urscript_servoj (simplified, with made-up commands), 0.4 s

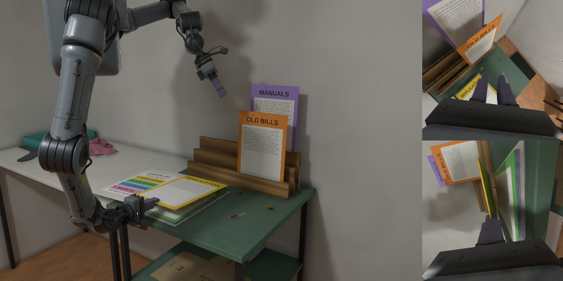R joints -16 21 -74 64 47 41 -64, 171 -21 57, 74 67 -7, -5 -5 -100, 2. L joints 111 33 -112 130 -62 -21 -7, 451 87 426, 46 -18 -87, -20 -98 10, 24. Torso joints 690. Base. Camera 143 -1180 595, 20 94 -26, 98 -21 -1
right: servoj([-0.2748, 0.3729, -1.2959, 1.1193, 0.8145, 0.7226, -1.1162])
right: rq_move(250)
left: servoj([1.9406, 0.5814, -1.9527, 2.2642, -1.0857, -0.3688, -0.1192])
left: rq_move(191)
set_torso([0.690])
set_base([0.000, 0.000, 0.0000])

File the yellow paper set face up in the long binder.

right: servoj([-0.2726, 0.3277, -1.2672, 1.0271, 0.8092, 0.7855, -1.0898])
right: rq_move(255)
left: servoj([1.9406, 0.5817, -1.9526, 2.2636, -1.0852, -0.3678, -0.1204])
set_base([0.000, 0.000, 0.0004])
